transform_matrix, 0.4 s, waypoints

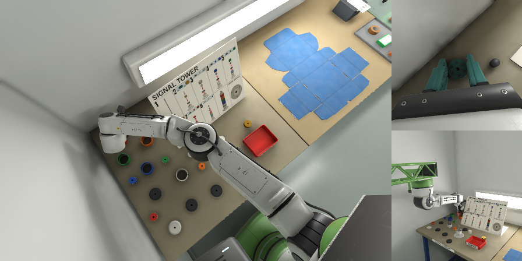R 1053 95 28, 52 -48 -71, -67 -74 0, 39. Base. Camera 602 138 860, 22 -25 -94, -70 -72 2
matrix: 0.521 -0.675 0.523 1.053 -0.477 -0.738 -0.477 0.095 0.708 -0.001 -0.706 0.028; gripper: 0.039
base: 0.000 0.000 0.000

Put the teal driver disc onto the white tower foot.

matrix: 0.663 -0.347 0.664 0.964 -0.244 -0.938 -0.246 0.103 0.708 0.002 -0.706 0.142; gripper: 0.033
